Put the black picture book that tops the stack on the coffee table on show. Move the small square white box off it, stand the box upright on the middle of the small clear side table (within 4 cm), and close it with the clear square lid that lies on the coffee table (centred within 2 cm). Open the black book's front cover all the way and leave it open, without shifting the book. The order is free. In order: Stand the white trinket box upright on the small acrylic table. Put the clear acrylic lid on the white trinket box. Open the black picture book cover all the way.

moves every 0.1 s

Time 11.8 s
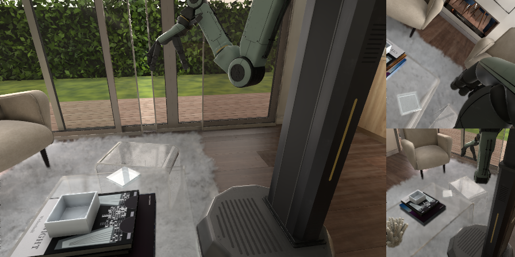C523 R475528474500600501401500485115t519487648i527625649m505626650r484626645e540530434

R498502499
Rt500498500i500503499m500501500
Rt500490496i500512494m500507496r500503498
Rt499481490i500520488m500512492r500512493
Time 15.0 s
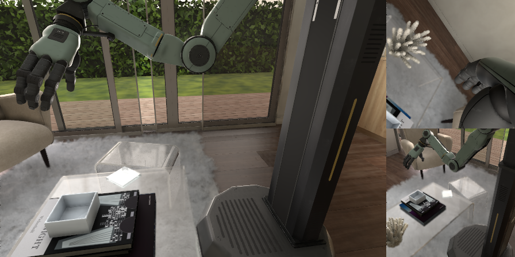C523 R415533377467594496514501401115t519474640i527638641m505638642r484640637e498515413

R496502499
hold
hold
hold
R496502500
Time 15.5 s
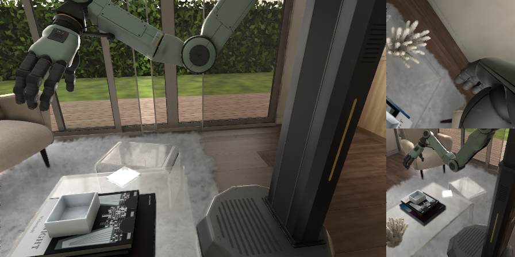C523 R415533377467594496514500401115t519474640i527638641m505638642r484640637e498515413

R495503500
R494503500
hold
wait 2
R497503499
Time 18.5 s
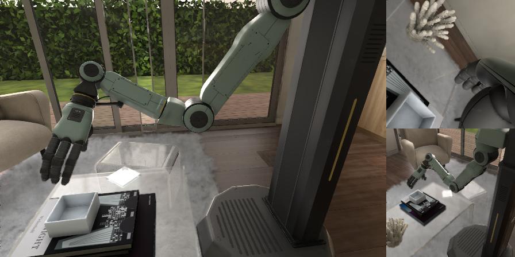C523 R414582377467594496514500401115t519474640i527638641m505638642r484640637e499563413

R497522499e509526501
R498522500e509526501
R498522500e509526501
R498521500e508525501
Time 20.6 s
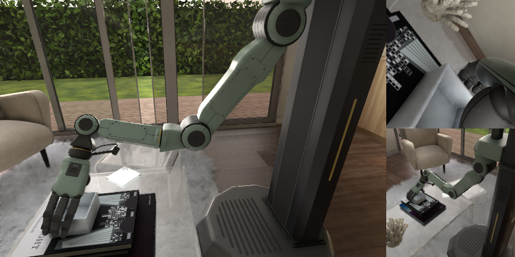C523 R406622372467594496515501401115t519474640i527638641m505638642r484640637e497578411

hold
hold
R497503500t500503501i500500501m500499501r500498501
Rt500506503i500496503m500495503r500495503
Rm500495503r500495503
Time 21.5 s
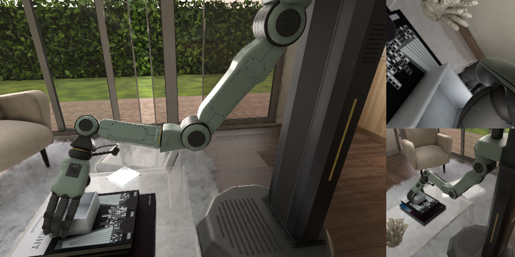C523 R406622372467594496515500401115t519479643i527630646m505630648r484631643e497578411

Rt500505503m500495503r500495503
Rt500501500i500501499m500495501r500495502
Rm500495501r500495501
Rm500495500r500495501
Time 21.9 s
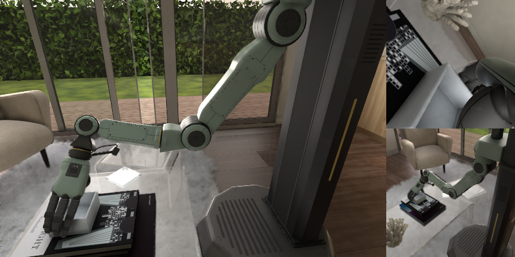C523 R406622372467594496515501401115t519480644i527632645m505624650r484625645e497578411

Rm500494500r500495500
Rm500495500r500495500
Rt500505502i500498501m500499501r500499500
Rt500516505i500492503m500497501r500502500
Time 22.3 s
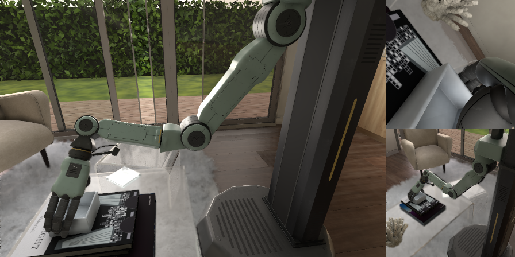C523 R406622372467594496515501401115t519482644i527631646m505621650r484621645e497578411

Rt500527506i500486504m500493501
Rt500526504i500486503m500490500r500495501
Rm500489500r500493501
Rt500520503i500487504m500487501r500492501
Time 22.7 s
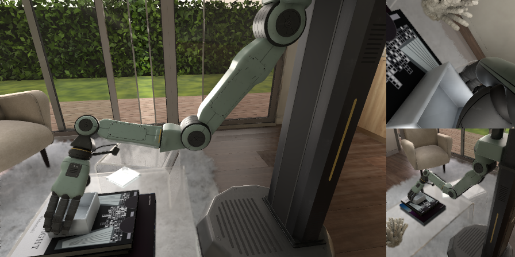C523 R406622372467594496515501401115t520490647i527628646m505623650r484623645e497578411

hold
hold
R498492501
R498479504
R497468510t496518502i500484504
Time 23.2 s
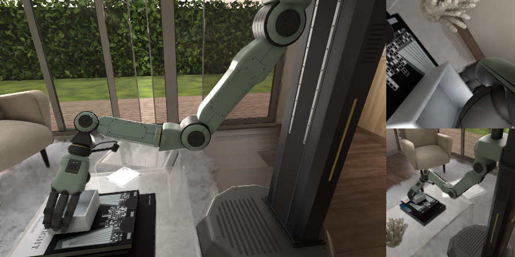C523 R406617373467594496515501401115t522489647i527631645m505624650r484623645e496578411

R498465514
R498478510
R498494503t494518502i501484505m501485501r501491502
hold
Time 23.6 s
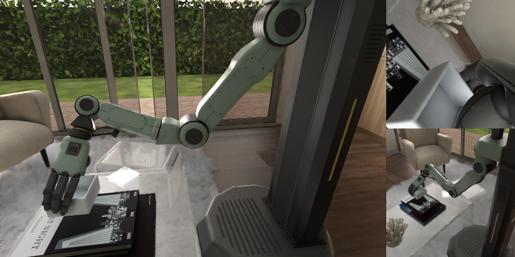C523 R407607377467594495515500401115t522489647i526631645m505625650r484624645e495577413

Rt493517502
R497501502500501500500
R498502513500505500500
R500502527499509501500
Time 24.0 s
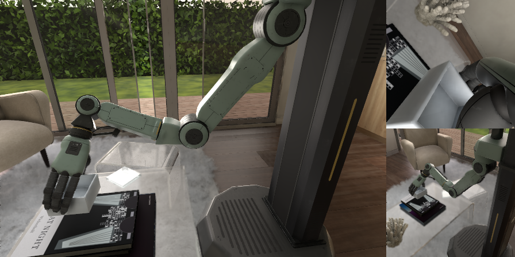C523 R406607379466594497511501401115t520489647i527631645m506625650r484624645e496577414

R501502543499514501500
R501503554500519501500t494517502i500482506
R502504559500520501500
R503504560500521501500
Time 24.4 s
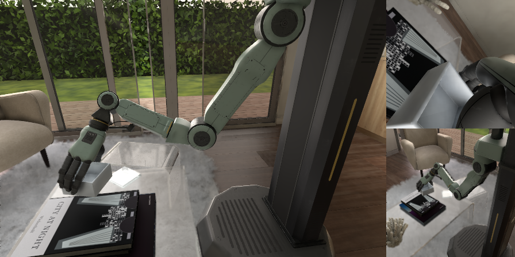C523 R407608398465594504489500401115t520489647i527632645m506625650r484624645e504583422

R502503560500521502500
R502503560501521501500
R501503560501521501500
R501503560501521501500t495516501i500481505
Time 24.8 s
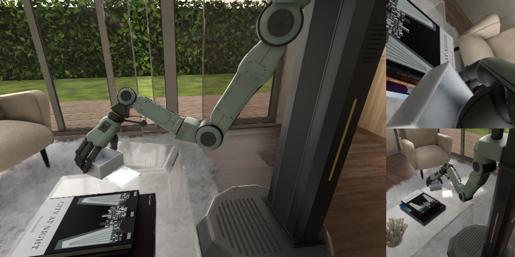C523 R409609429466593516454498411115t519489647i527632645m506625650r484624645e512586428

R502503560501521500500
R501503561501521500500
R501503561501521500500
R501503561500521500500
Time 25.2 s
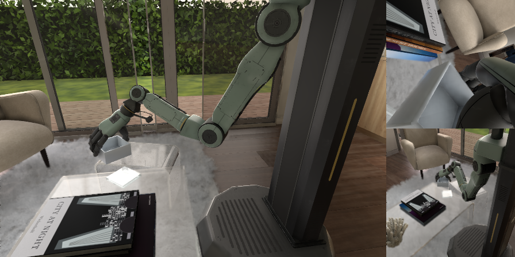C523 R410609453472593525432498427115t519490647i527631645m506625650r484625645e515587434

R501502561500521500500
R501503561501520500500
R501502561501520500500
R501502562500520499500
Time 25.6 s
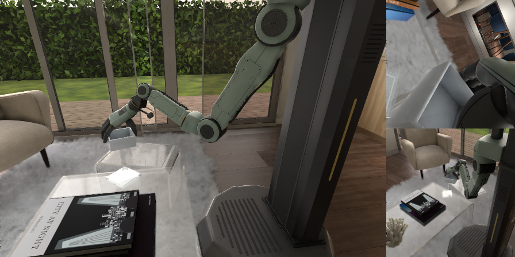C523 R412610484482593532410498455115t519490647i527631645m506625650r484625645e514585441

R500502562500519499500
R500502562500519499500
R500502562500518499500
R500502563500518499500
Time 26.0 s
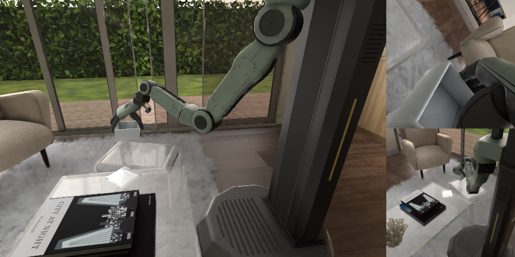C523 R413611508492594534402499480115t519490647i527631645m506625650r484625645e509579451

R500502563500518499500
R500502560500517499500t496514501i500481506r500489502
R500502549501513499500
R499501536501509499500
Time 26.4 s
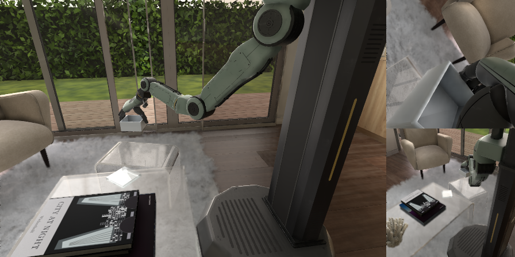C523 R415612536504594534400502507115t520489647i527632645m506625650r484625645e503569462

R498501520501505500500
hold
hold
hold
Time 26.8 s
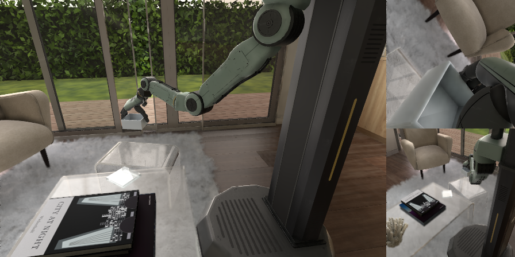C523 R415612541506594534401502512115t520490647i527632645m506625650r484625645e501567465

hold
Ri500479506
R498501502
R499501502
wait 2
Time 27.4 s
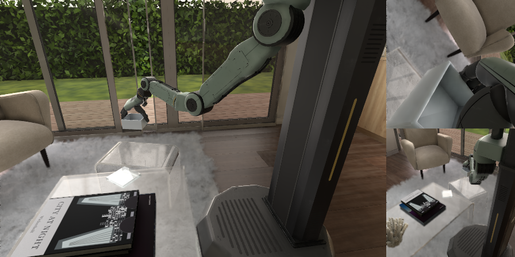C523 R415612541506594534401502512115t520490647i527632645m506625650r484625645e502567464

hold
R498503501
R498507501e509512501
R498514501e509519501
R498520501e509524500
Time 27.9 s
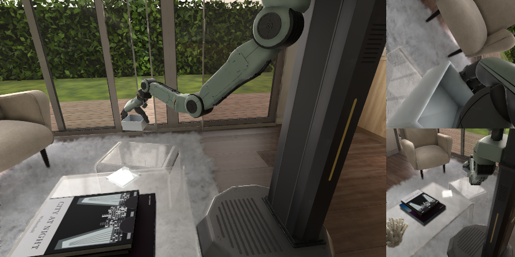C523 R415615541506594534401502512115t520490647i527632645m506625650r484625645e502570464

R498525502t496515501i500478506m500485501r501490502e510526500
R498525502e509527500
R498523501e509527500
R498520501e509526500
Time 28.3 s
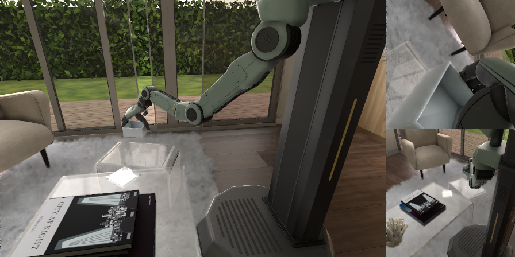C523 R415625541506594534401502512115t520490647i527632645m506625650r484625645e502579464

R499519501e509526500
R499520501e509526500
R498521501e508525500
R498521501e508525501
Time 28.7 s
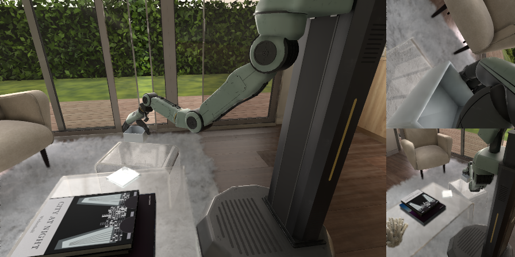C523 R415632541506594534401502512115t520489647i527632645m506625650r484625645e502587464

R498520501e508525501
R499520501e508525500
R499520501e508524500
R498519501e508524501
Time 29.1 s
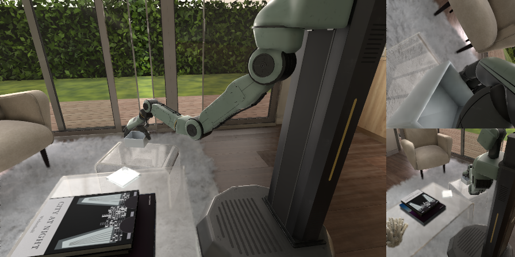C523 R415642541506594534401502512115t520489647i527632645m506625650r484625645e502596464

R498520501e507524501
R498518501e507524501
R499513501e507523501
Re507515501
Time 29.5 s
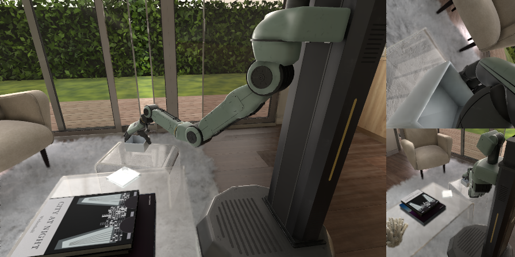C523 R415649541506594534401502512115t520489647i527632645m506625650r484625645e502604464

R499502501
hold
hold
hold
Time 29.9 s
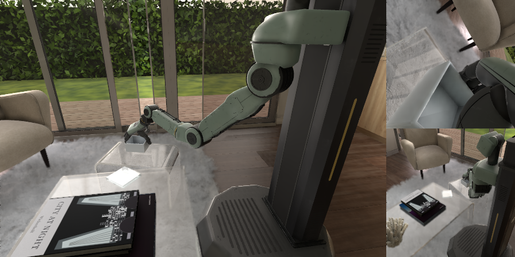C523 R415649541506594534401502512115t520489647i527632645m506625650r484625645e502605464

R501512502499501499500
R504522503499502499500
R504521503
R501514502
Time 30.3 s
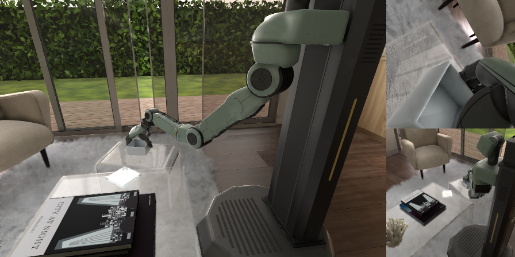C523 R417655542507594533401503513115t520490647i527632645m506625650r484625645e503606464

R499511501
R498512501t496510502i500484505m500489501r500492502
R498509501t499504501i500495502m500496501r500497501
Rt500501500i500501500m500501500r500501500
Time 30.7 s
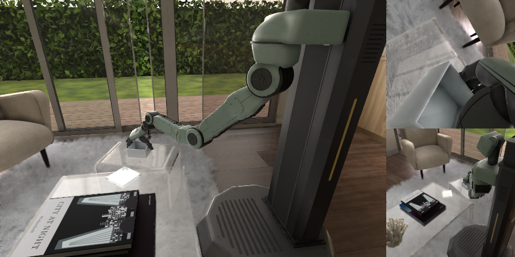C523 R417659542507594534401502513115t520486647i527632645m506625650r484624645e503606464

Rt500502501
R499503501i500499500m500501500r500501500
Rt500501501i500499500m500501500r500501500
R499503501500500499500t500501501i500501498m500503498r500503499
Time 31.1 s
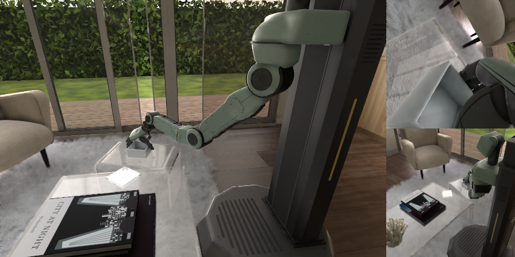C523 R417659542507594534401503513115t520483646i527635643m506628650r484627645e503606464

Rt500498499i500506494m500507495r500507496
Rt499493496i500511491m500510493
Rt497488493i500512491m500509494r500509494
Rt499490493i500506496m500504497r500506497
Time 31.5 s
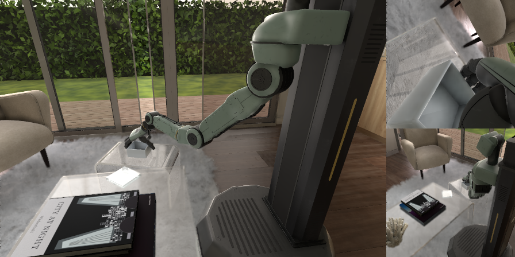C523 R417659542507594534401503513115t518474641i527647634m505638642r484636639e503606464

Rt500498497i500500501m499500500
Rt502503501m500499501
Ri500497503
Ri500497502
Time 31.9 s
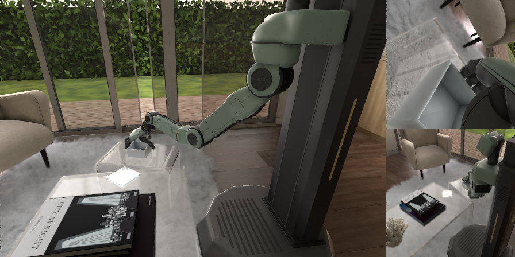C523 R417659542507594534401503513115t520475641i527644636m505638643r484638639e503606464

Ri500497502r500499500
Ri500497502
Ri500497502
Rt499500500i500497502
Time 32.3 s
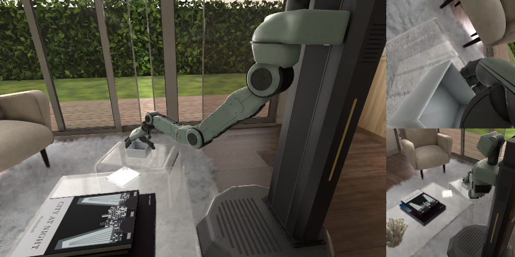C523 R417659542507594534401503513115t520475641i527641639m505638643r484637639e503606464

Ri500497502
Ri500497502
Ri500498502
hold
Ri500499501
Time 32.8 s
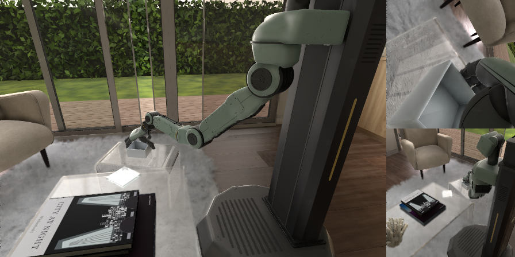C523 R417659542507594534401503513115t519475641i527637642m505638643r484637639e503606464

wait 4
Ri501499501
hold
hold
R499493501
R499481501
R499468501
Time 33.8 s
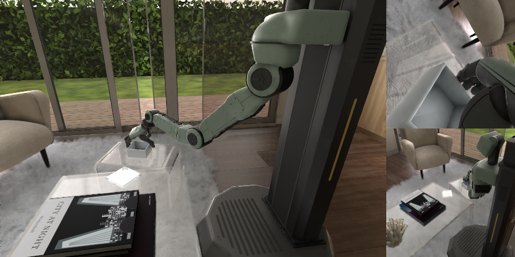C523 R417654542507594534401503513115t519475641i528636643m505638643r484637639e503606464

R499461499500501500500t500502500i499499500m500498501r500499501
R500459490499502502500t500503501i499497501m500499500
R501461479498504504500t500501501i500499501m500499501
R502470466498506507500t500503501i500498501m500499500
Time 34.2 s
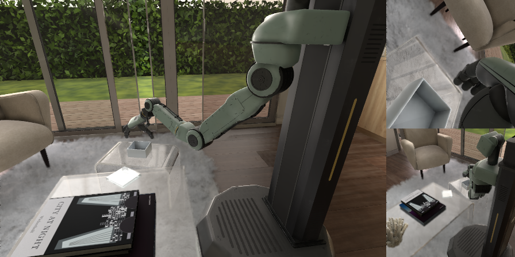C523 R418636537504594533401499516115t519477642i527634643m505636643r484636640e504608462

R502479456497507509500t500499499i500502499m499500500r500501499
R504484449496507509500t501499500i500501500m500500501r499500500
R504484446495507510500
R504486444493507510500
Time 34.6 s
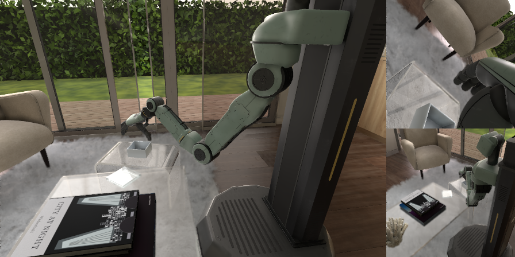C523 R419626515493596528405485527115t520477642i527636643m505636644r483637639e511618449

R504488442492507509500m500499500
R504491442492507508500
R504494442491507508500
R504497442490506507500
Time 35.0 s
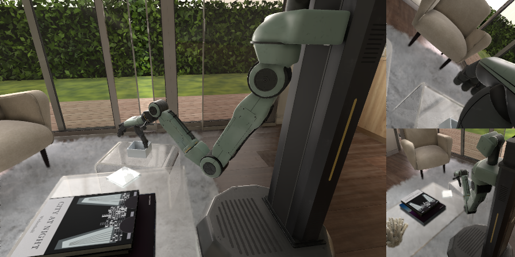C523 R422621489481596519411475539115t520477642i527636644m505635644r483637640e519625436

R504500441489505505500
R504502441489505504500
R503504442489505503500
R502505451490503502500
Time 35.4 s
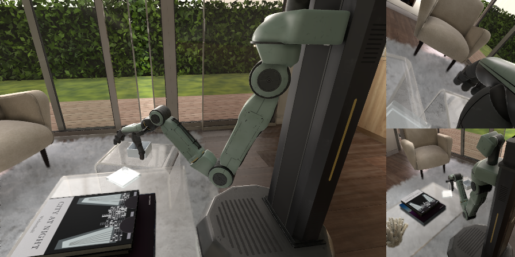C523 R424621463475597506417475550115t520477642i527636644m505635644r483637640e526629426

R502505464492502501500
R500504478495501500500
R499503491
R499502499499500500500
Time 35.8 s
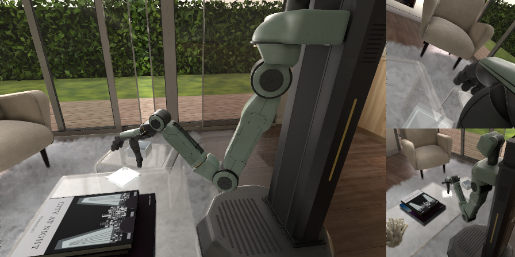C523 R425622452474597500418478553115t520477642i527636644m505635644r483637640e529630423

hold
hold
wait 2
R498502499
hold
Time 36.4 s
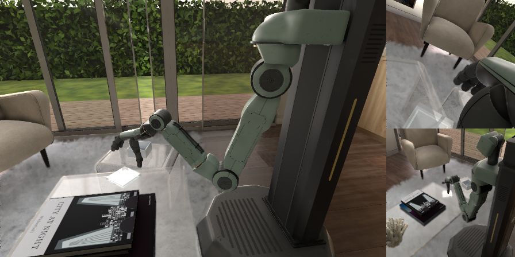C523 R425622452474597499418478553115t520477642i527636644m505635644r483637640e529630423

hold
R489516504498500494500
R479531508496500488500
R476537510496501487500
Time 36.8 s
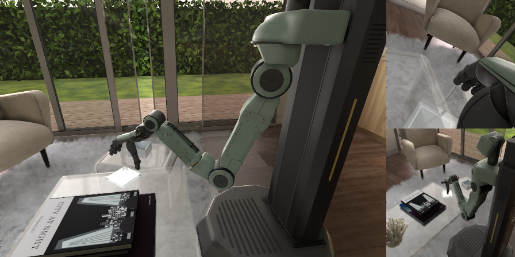C523 R421628453483598496417488554115t520477642i527636644m505635644r483637640e523628425

R480536509497501488500
R486533506498500492500
R492530503499500497500
R496525501
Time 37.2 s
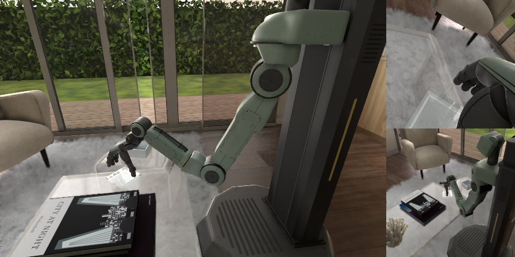C523 R415642456496600493416500554115t520477642i527636644m505635644r483637640e517626427

R498521500
R499518500
R499514500
R499508501
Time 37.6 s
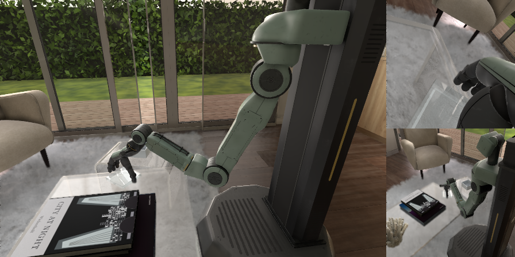C523 R415649456495600493416500554115t520477642i527636644m505635644r483637640e520627426

hold
R499502500
Rt499502501i500496502m500498501r501498501
Rt499505503i500493504m500495503r501495503
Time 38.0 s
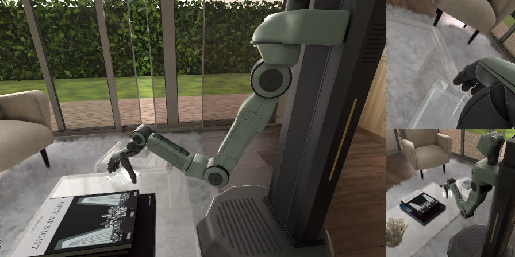C523 R415650456495600493416500554115t520478643i527633645m505634645r484635640e520627426

Rt500505503i500493504r500495503
Rt500506503i500493504m500495503r500495503
Rt500506503i500493503m500495503r500495503
Ri500494502m500495502r500495503
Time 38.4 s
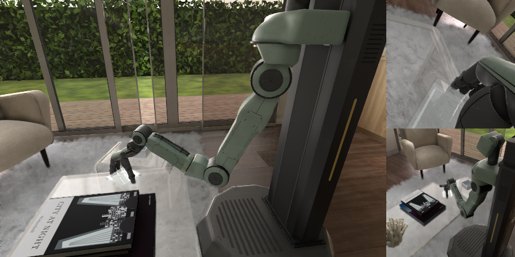C523 R415650456495600493416500554115t519485647i527624649m505628649r484629644e520627426

Rt500505502m500495501r500495502
R499502500500500499500t500506502i500501500m500495501r500494500
Rt500501500m500495500r500495500
Ri500501500m500495500r500496500
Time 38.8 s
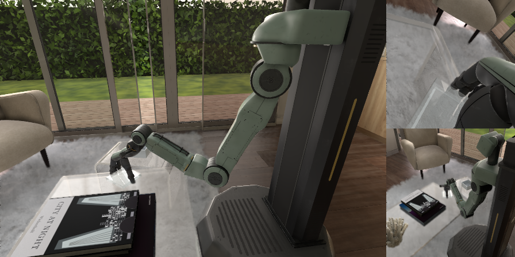C523 R415650456496600493416500554115t519486647i527625649m505622650r484622645e520627426

Rt500506502i500498501m500499500r500499500
Rt500516504i500493502m500498501r500498500
Rt500525505i500488503m500495501r500497501
Rt500527505i500489503m500493501r500496501
hold
Rr500498500
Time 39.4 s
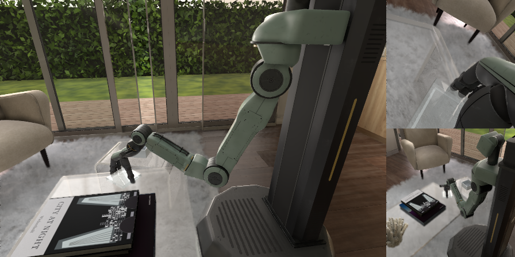C523 R415650456496600493416500554115t519488648i527622650m505621650r484621646e520627426

hold
Rr500497500
hold
R498502501
R498496501
R499488502
R499478505r500496501
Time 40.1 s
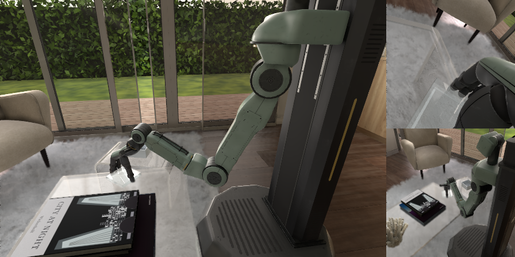C523 R415647456496600493416501554115t519488648i527623650m505621650r484621645e519627426

R498471509
R498469511
R499471511
R499483507
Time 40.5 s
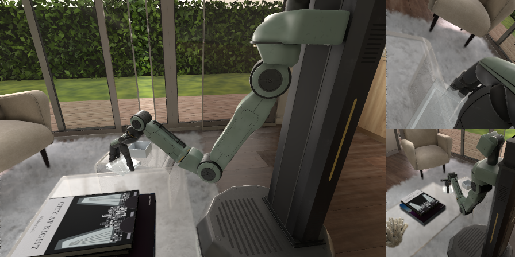C523 R415634460496600493416500554115t519488648i527623650m505621650r484621645e513624429

hold
hold
R500497513501499503500
R500492528503497506500
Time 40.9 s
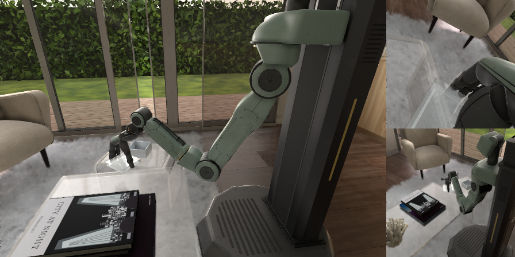C523 R415632463494600494416498554115t519488648i527623650m505621650r484621645e513624430

R501489543504495508500
R501488554505493509500
R501489560506492508500
R501492561506492505500
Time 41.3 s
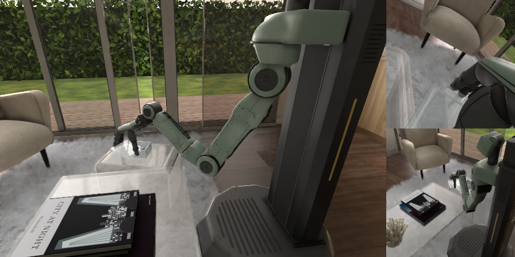C523 R415626485482598499412484544115t519488648i527623650m505621650r484621645e515623439

R500496562505491502500
R499500562504491500500
R499504560502492497500
R499507556500492495500
